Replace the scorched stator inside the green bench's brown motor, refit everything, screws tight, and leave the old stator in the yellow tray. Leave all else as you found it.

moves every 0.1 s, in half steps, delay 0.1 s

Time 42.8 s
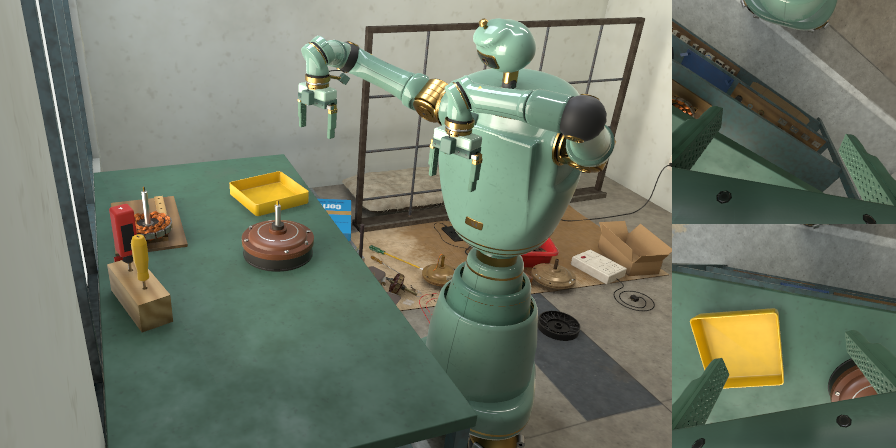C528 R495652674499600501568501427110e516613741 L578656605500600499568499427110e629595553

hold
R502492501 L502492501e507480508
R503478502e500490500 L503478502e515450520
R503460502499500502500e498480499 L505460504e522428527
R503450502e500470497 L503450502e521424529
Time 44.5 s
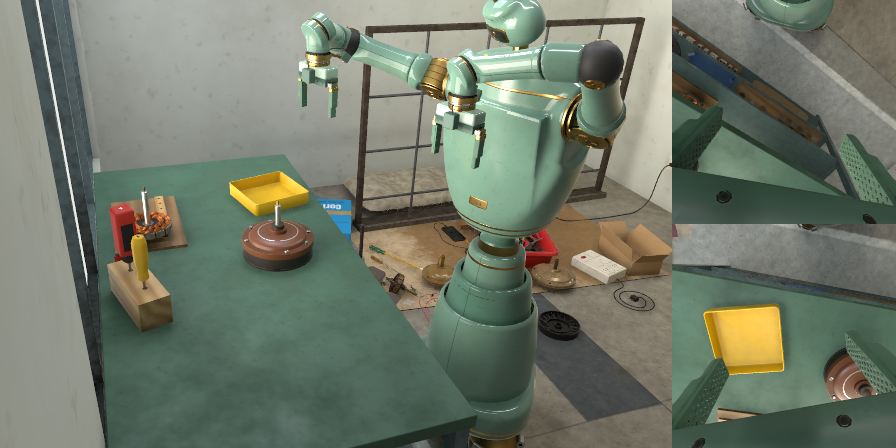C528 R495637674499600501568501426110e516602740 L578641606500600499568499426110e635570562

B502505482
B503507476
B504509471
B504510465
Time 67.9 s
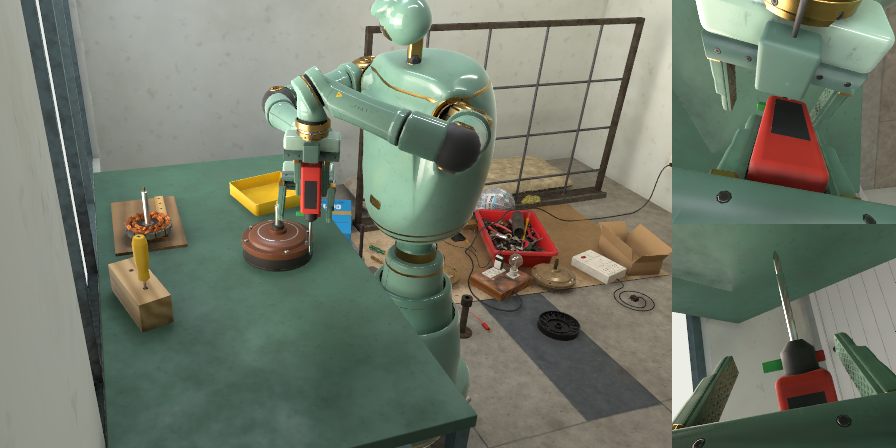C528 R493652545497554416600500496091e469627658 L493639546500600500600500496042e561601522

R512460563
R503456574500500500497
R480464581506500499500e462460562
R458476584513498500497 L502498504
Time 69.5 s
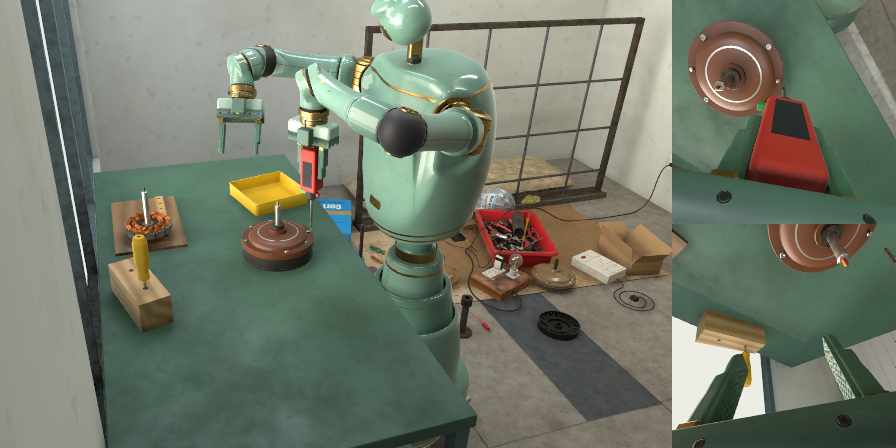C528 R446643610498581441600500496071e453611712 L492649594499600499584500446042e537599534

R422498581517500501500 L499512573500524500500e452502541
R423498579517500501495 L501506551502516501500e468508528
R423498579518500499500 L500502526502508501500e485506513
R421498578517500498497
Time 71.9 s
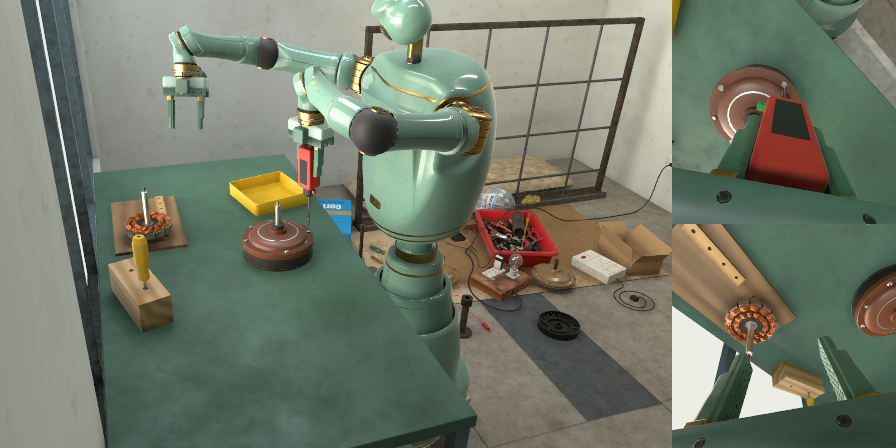C528 R409643647499594466600500496063e455608719 L491655609499600499575500434042e525603544

L502522501
L502514501
hold
L501510498
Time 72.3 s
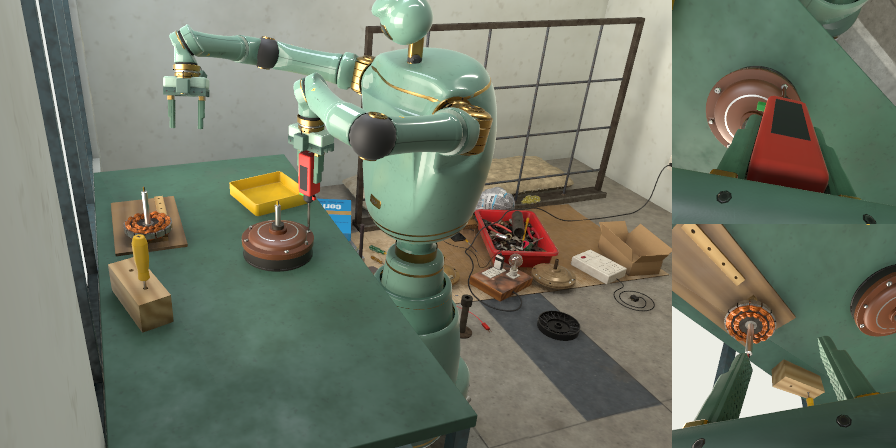C528 R409642647499594466600500496063e455608719 L491659609499600499575500433042e524605544

L501508498
L500506500
hold
hold
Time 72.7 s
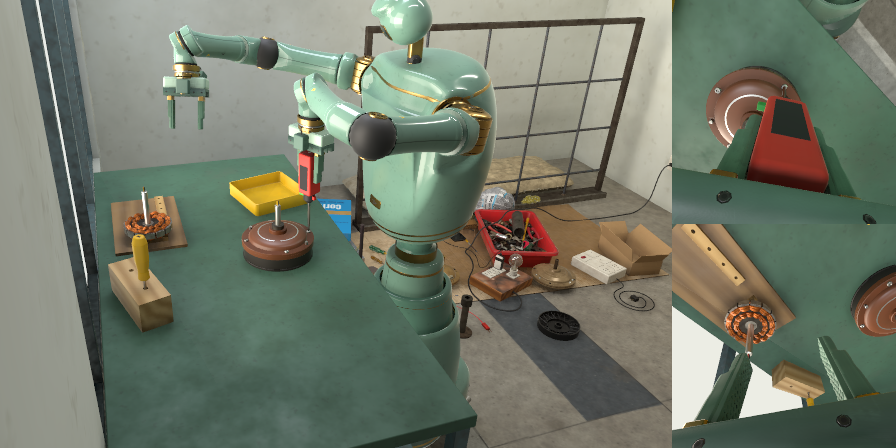C528 R409643647499594466600500496063e455608719 L491659609499600499575500433042e524605544

hold
hold
hold
L501506498
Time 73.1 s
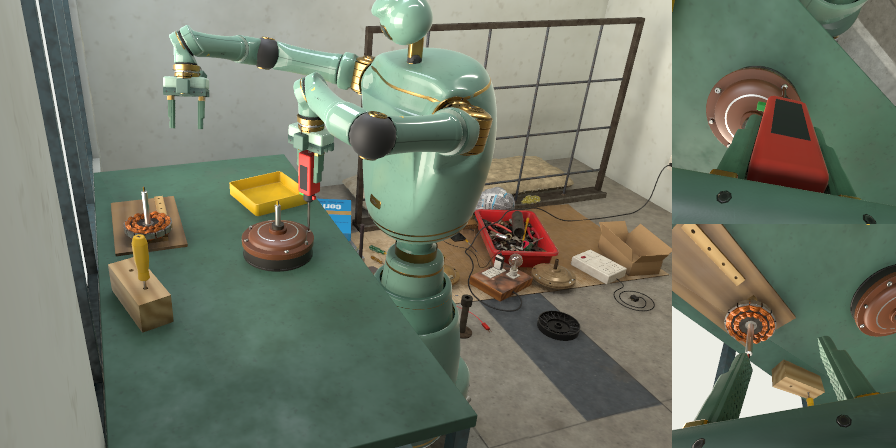C528 R409643647499594466600500496063e455608719 L491658609499600499575500433042e524605544

hold
hold
L500506500
hold
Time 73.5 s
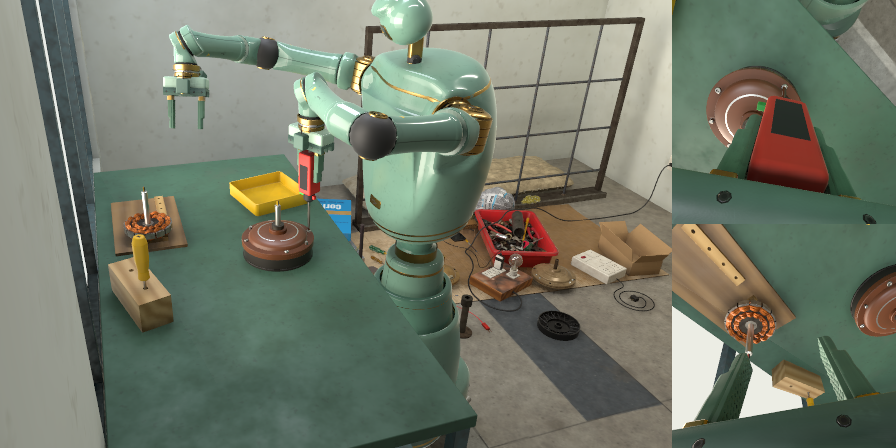C528 R409643647499594466600500496063e455608719 L491658609499600499575500433042e524605544

hold
hold
hold
L500506500
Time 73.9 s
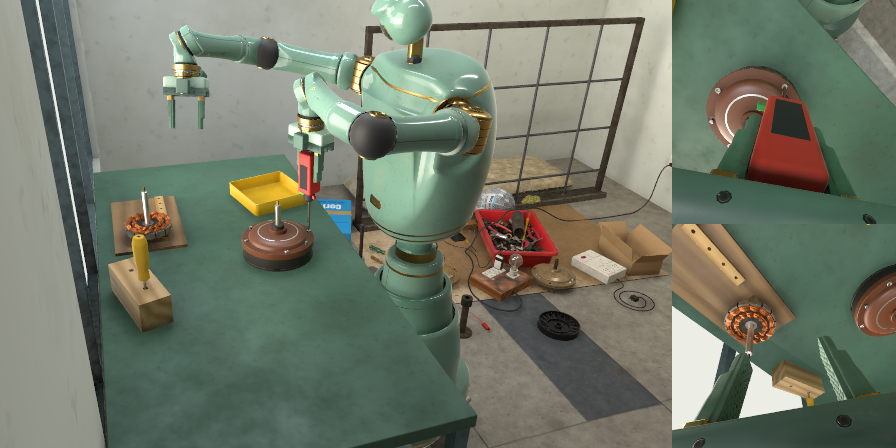C528 R409643647499594466600500496063e455608719 L491658609499600499575500433042e524605544

hold
hold
L503506500
hold
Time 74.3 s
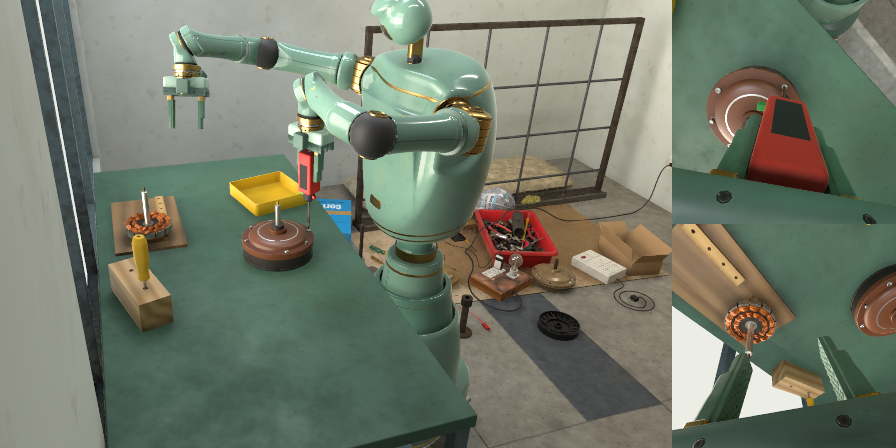C528 R409643647499594466600500496063e455608719 L491658609499600499575500434042e524605544

L500506500
L500506500
hold
hold
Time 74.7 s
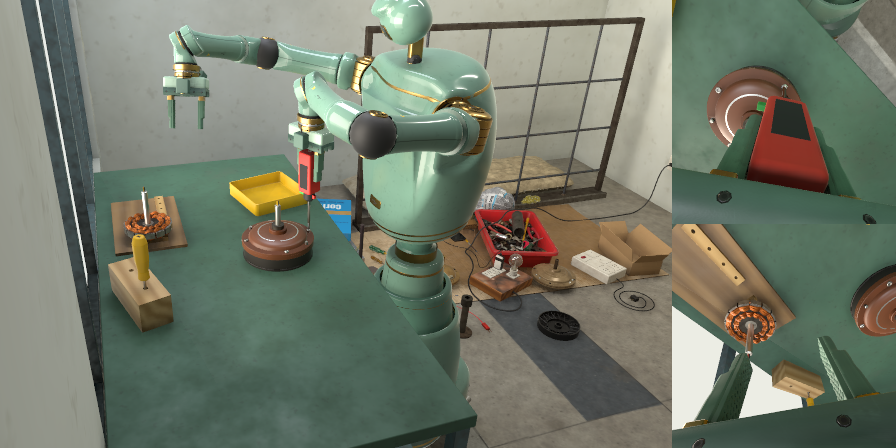C528 R409643647499594466600500496063e455608719 L491658609499600499575500433042e524605544

hold
hold
hold
hold
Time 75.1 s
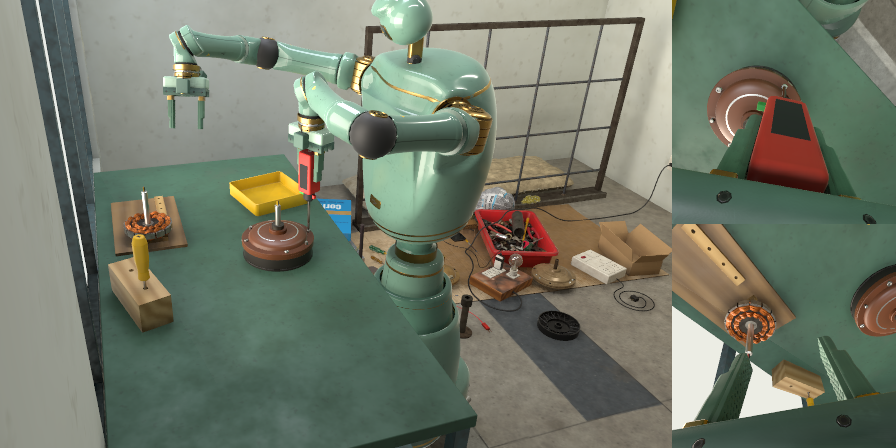C528 R409643647499594466600500496063e455608719 L491658609499600499575500434042e524605544

hold
hold
hold
L501500498
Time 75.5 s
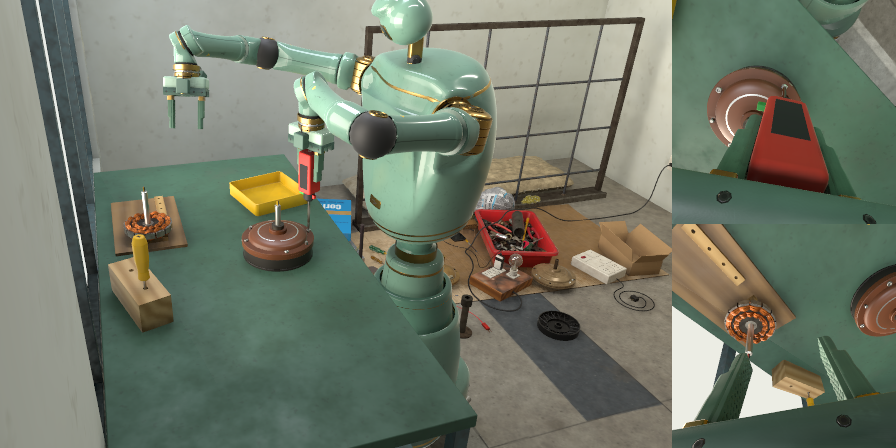C528 R409643647499594466600500496063e455608719 L491658609499600499575500434042e524605544

L500492500
L500488503
L498486509
L497488513
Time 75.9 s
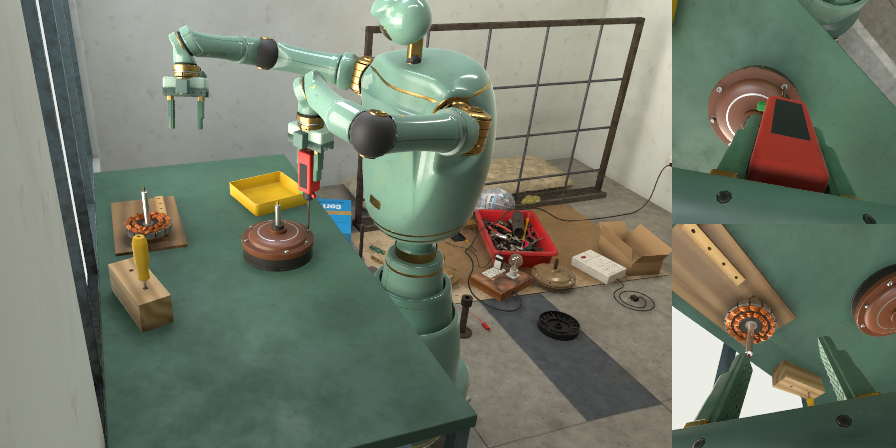C528 R408643647499594466600500496063e455608719 L491657609499600499575500434042e524604544

L494488518
L488480521
L479472524
L452478526
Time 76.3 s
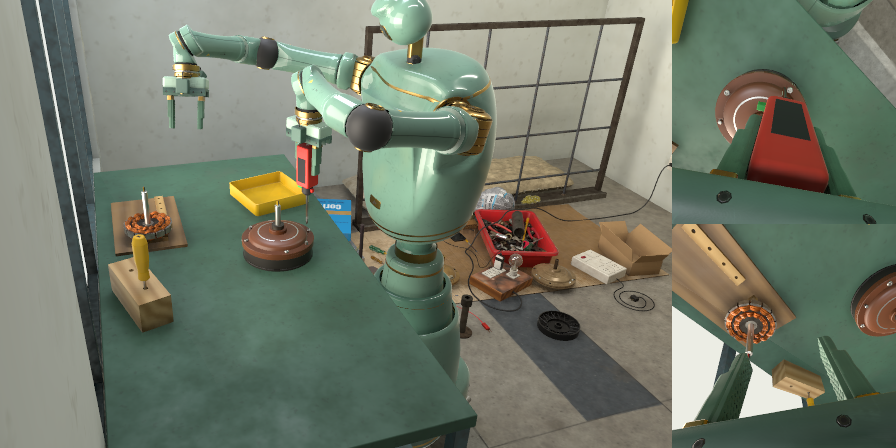C528 R409643647499594466600500496063e455608719 L489654613499600499575500434042e522601547

L427490525e463512547
L415498525e461516553
L416500523e465512554
L434496519e472508549
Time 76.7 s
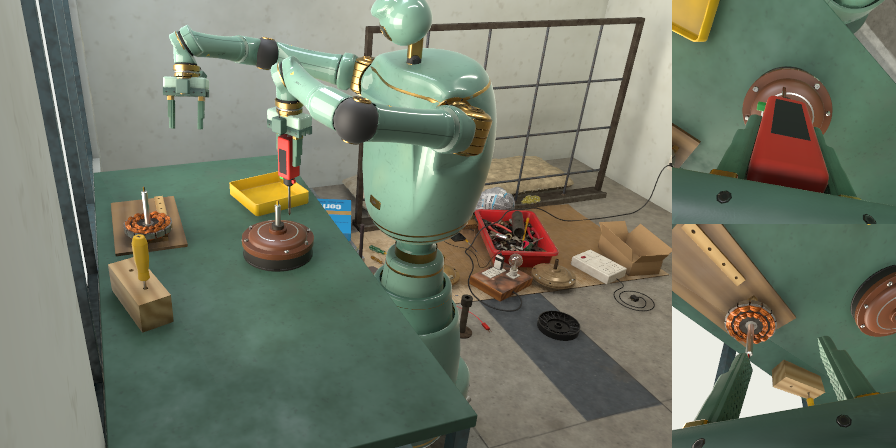C528 R408643647499594466600500496063e454608719 L475652618500600499575499434042e515602557

L456496514e483508532
L477498507
hold
hold
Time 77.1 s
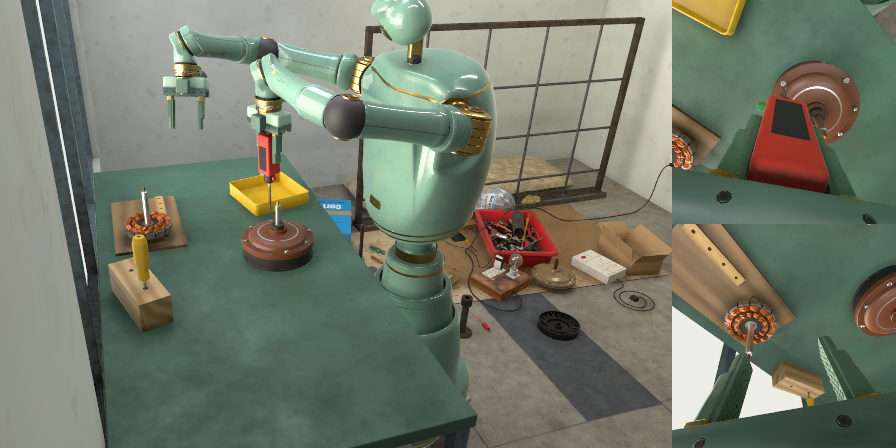C528 R409643647499594466600500496063e454608719 L465652621499600499575500434042e511603565

hold
hold
hold
L503506500
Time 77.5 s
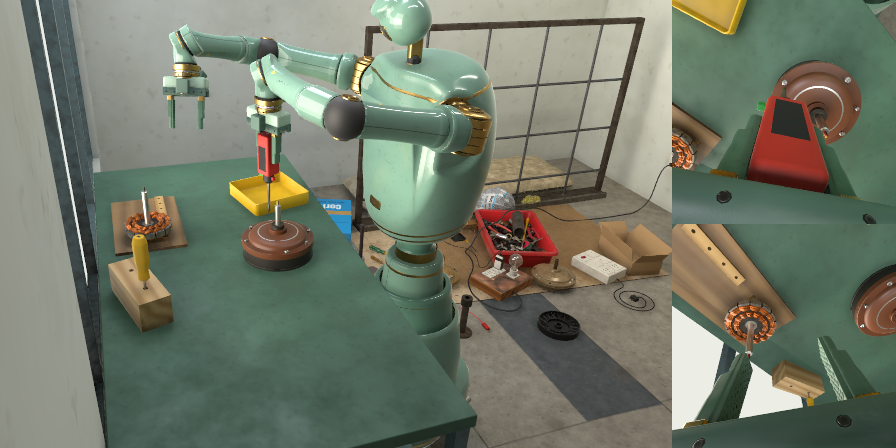C528 R409643647499594466600500496063e455608719 L465652621499600499575500434042e511603565

L504520501
L504528501
L502528501
L502522501
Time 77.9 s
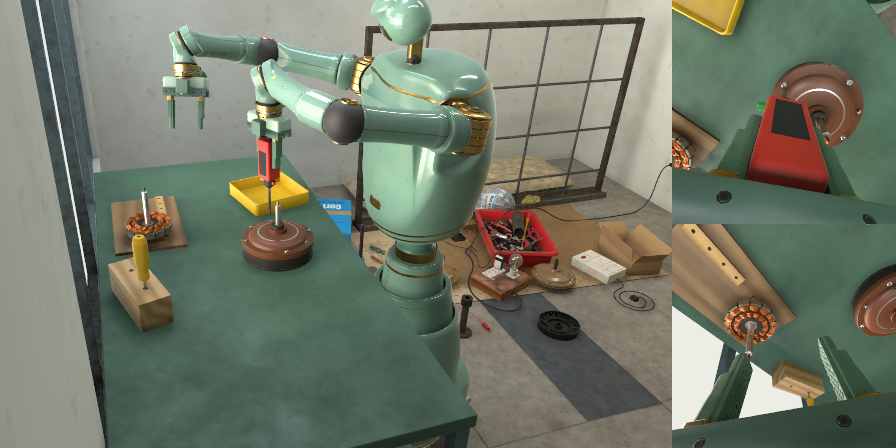C528 R409643647499594466600500496063e454608719 L465656621499600499575500434042e511606564

L502514501
L503508500
L503510500
L500508500
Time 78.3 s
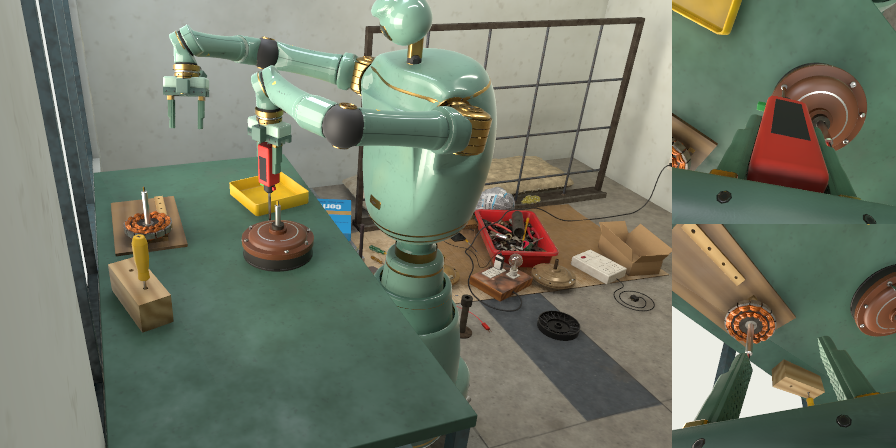C528 R409642647499594466600500496063e454608719 L465659622499600499575500433042e511608564

hold
hold
hold
hold
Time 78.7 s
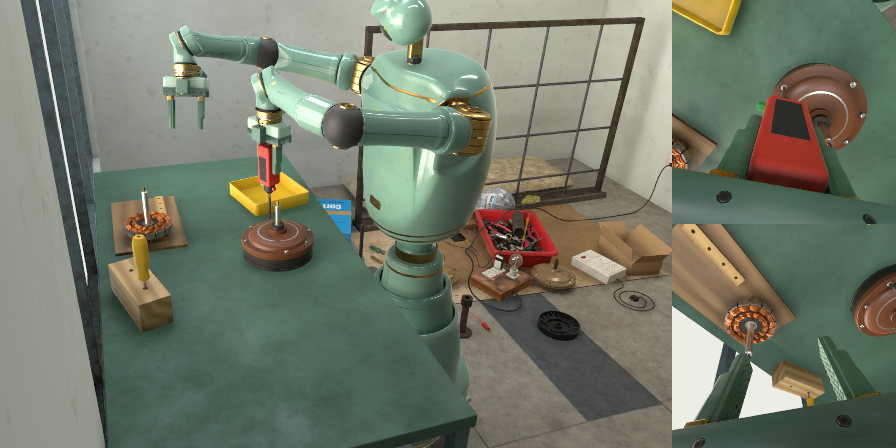C528 R409643647499594466600500496063e454608719 L465659622499600499575500434042e510608564

hold
hold
hold
hold
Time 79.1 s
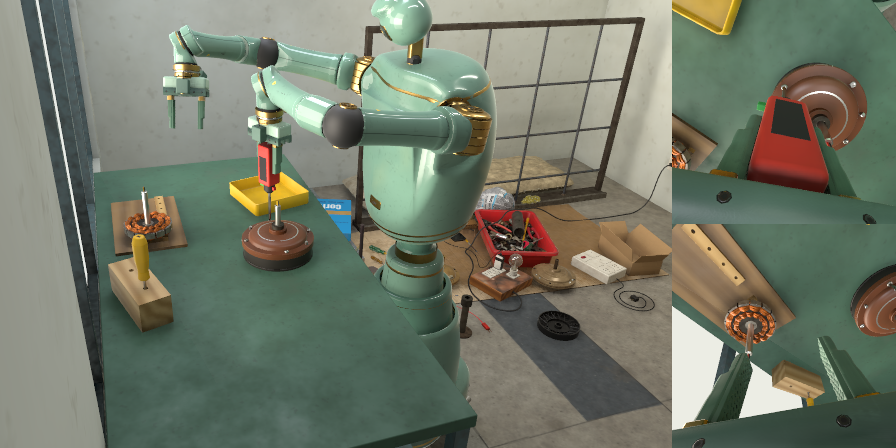C528 R409643647499594466600500496063e454608719 L465659622499600499575500434042e511608564

hold
L501506498
hold
hold
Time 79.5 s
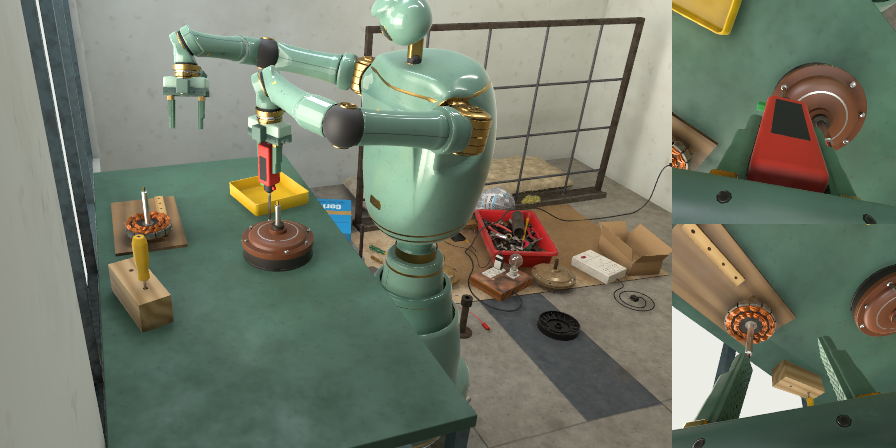C528 R409643647499594466600500496063e454608719 L465659622499600499575500433042e511607564

hold
hold
hold
hold
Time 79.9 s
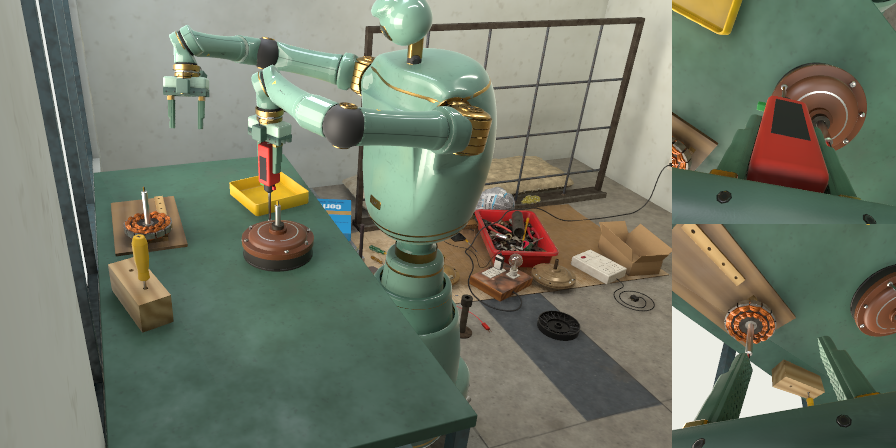C528 R409643647499594466600500496063e454608719 L465659621499600499575500433042e511607564

L500506500
hold
hold
hold
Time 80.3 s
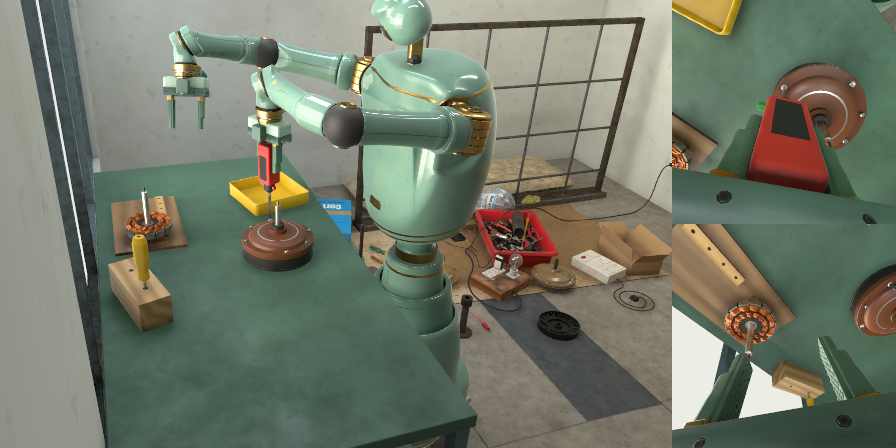C528 R409643647499594466600500496063e454608719 L465658622499600499575500434042e511607564

hold
hold
hold
hold
